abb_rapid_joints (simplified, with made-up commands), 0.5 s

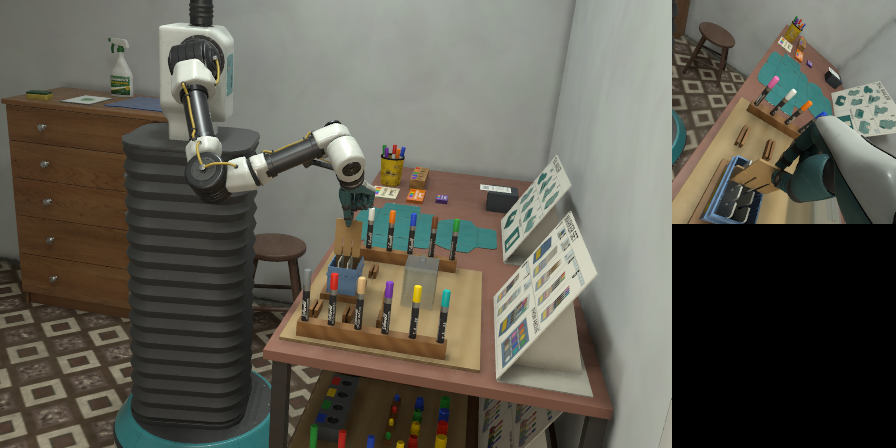R joints 15 42 104 82 -93 -54, 429 -304 205, 2 8 -100, 28 96 9, 0, tips 15 40 124, 17 54 126, 7 44 69, -10 41 61, -22 40 55. Torso joints 455. Base. Camera 411 -1879 731, -1 95 -32, 100 3 7
MoveAbsJ [14.9,42.1,103.9,82.2,-92.5,-54.1], v10, fine, tool0;
g_MoveTo 0.0;
Set_thumb [15.3,39.7,124.4];
Set_index [16.7,53.6,125.8];
Set_middle [6.5,43.6,68.6];
Set_ring [-9.7,40.9,60.7];
Set_little [-21.7,40.4,55.0];
Set_torso [454.5];
Set_base [0.0,0.0,0.0];

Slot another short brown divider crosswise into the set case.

MoveAbsJ [14.2,40.8,102.9,80.9,-92.1,-55.7], v30, fine, tool0;
g_MoveTo 0.1;
Set_thumb [16.1,45.8,122.6];
Set_index [17.6,47.6,123.9];
Set_middle [6.5,43.6,69.3];
Set_ring [-9.8,41.1,60.6];
Set_little [-21.5,40.4,55.0];
